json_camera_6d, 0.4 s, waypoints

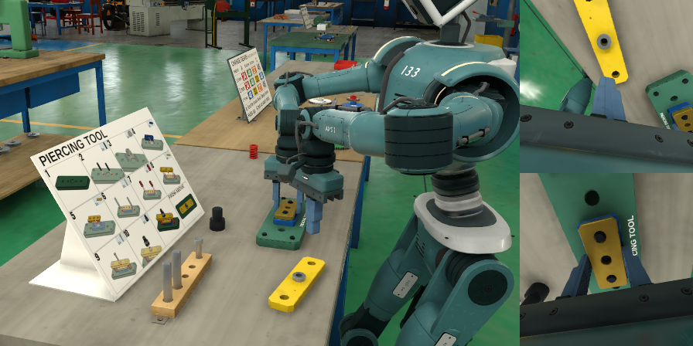R 68 81 1322, -2 94 34, 97 10 -23, 44. L 104 105 1069, -2 94 33, -52 -29 80, 0. Base. Camera 574, 3 -94 -34
{"right": {"position": [0.068, 0.081, 1.322], "rotation": [0.245, -0.323, 0.914, 0.969, 0.097, -0.226], "gripper": 0.044}, "left": {"position": [0.104, 0.105, 1.069], "rotation": [-0.851, 0.163, -0.499, -0.525, -0.293, 0.799], "gripper": 0.000}, "base": [0.000, 0.000, 0.000]}

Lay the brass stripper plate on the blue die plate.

{"right": {"position": [0.068, 0.081, 1.322], "rotation": [0.245, -0.323, 0.914, 0.969, 0.099, -0.225], "gripper": 0.056}, "left": {"position": [0.090, 0.106, 1.063], "rotation": [-0.851, 0.163, -0.499, -0.525, -0.292, 0.800], "gripper": 0.015}, "base": [0.000, 0.000, 0.000]}
